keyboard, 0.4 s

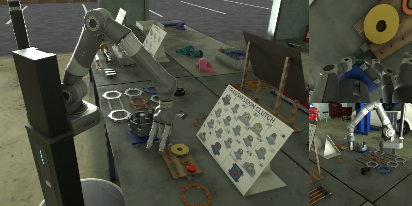R 49 726 1060, -1 100 -4, -40 -4 -91, 23, tips 0 -24 176, 30 122 160, 0 21 178, -30 122 159. Base. Camera 1601, 0 45 89, 100 0 0

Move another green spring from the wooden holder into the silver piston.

> d1 w2 x23 thumb 0 9 -3 index 0 -13 11 middle 0 -12 -4 ring 0 -13 11
